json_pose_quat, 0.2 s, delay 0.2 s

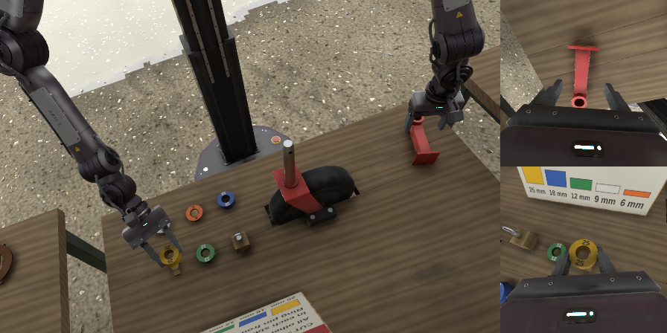R 495 -333 796, 70 21 -69, 28 -96 0, 46. L 457 436 816, 0 0 -100, -39 -92 0, 80. Base. Camera 858 -140 1614, -53 10 -84, 38 92 -13
{"right": {"position": [0.495, -0.333, 0.796], "rotation": [0.057, -0.909, -0.129, -0.392], "gripper": 0.046}, "left": {"position": [0.457, 0.436, 0.816], "rotation": [0.001, -0.980, 0.199, 0.001], "gripper": 0.080}, "base": [0.000, 0.000, 0.000]}

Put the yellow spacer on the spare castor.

{"right": {"position": [0.480, -0.263, 0.861], "rotation": [0.059, -0.908, -0.130, -0.394], "gripper": 0.040}, "left": {"position": [0.457, 0.437, 0.815]}}
